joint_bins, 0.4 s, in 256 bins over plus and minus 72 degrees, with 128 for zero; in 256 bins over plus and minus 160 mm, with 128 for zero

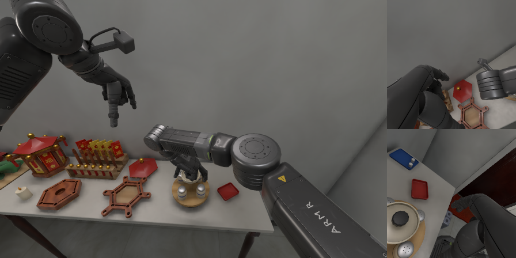R joints 96 -16 -105 51 89 -115 155, 480 46 228, 0 0 -100, -4 -100 0, 96, tips 15 -12 123, 23 106 124, 6 106 125, -10 40 66, -21 39 59. L joints 107 46 -57 104 79 -110 52, 441 224 523, 0 0 -100, -100 0 0, 72, tips 15 12 123, 15 -105 124, 6 -43 74, -10 -40 66, -21 -39 60. Torso joints 346. Base. Head 3 29. Camera 89 9 683, 86 5 -50, 6 -100 0

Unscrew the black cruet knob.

129 128 126 130 130 129 130 255 128 128 128 128 128 128 128 128 128 128 128 128 128 128 128 128 129 128 129 129 128 129 191 128 128 128 128 128 128 128 128 128 128 128 128 128 128 128 129 191 131 127 128 128
